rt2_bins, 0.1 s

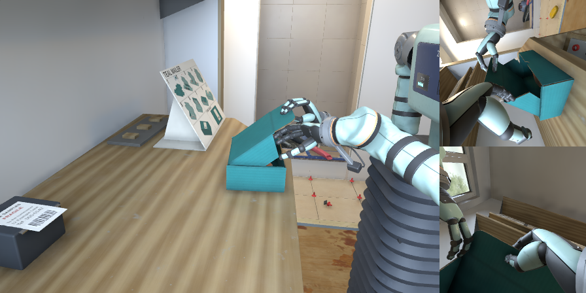R 440 6 177, 87 47 -17, 19 1 98, 0, tips 14 40 102, 15 50 104, 3 48 105. L 459 144 137, 85 -2 -53, -11 97 -22, 61, tips 12 -5 104, 18 -73 105, 6 -83 105. Base. Camera 525 897 416, 10 -93 -35, -99 -11 0

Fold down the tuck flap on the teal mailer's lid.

0 128 128 128 128 128 128 255 128 128 128 128 128 128 128 127 128 135 133 130 128 140 126 93 128 128 128 128 128 128 128 129 128 128 128 128
